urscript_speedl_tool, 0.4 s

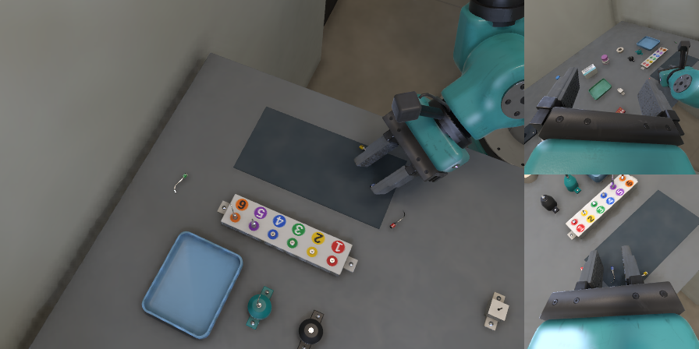R 114 607 256, -75 58 -33, -44 -6 89, 32. L 374 363 175, -85 24 -47, -35 42 84, 94. Camera 656, -5 92 39, 100 6 0

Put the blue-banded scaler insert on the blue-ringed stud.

speedl(in_tool([-0.013, -0.007, -0.009, 0.10, 0.38, 0.09]), a=5) # right
rq_move(168) # right
speedl(in_tool([0.000, 0.000, 0.000, 0.00, 0.00, 0.00]), a=5) # left
rq_move(0) # left
